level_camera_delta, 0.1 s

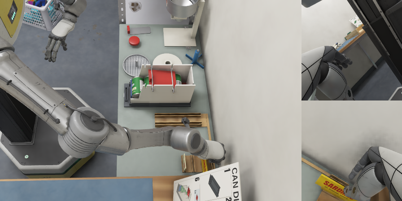R 276 1095 377, 4 100 -1, 100 -4 -1, 9, tips 16 33 134, 17 68 135, 7 47 80, -11 43 71. L -363 1099 848, -17 89 -41, 33 45 83, 104, tips 9 10 133, 25 -112 135, 7 -113 135, -11 -113 131. Base. Camera 1188, 4 87 49, 100 -5 0

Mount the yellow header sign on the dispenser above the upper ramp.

R493517501500500493500t500501500i499500500m500500500r500500499 L500500500m500500500r500500500 B500500500
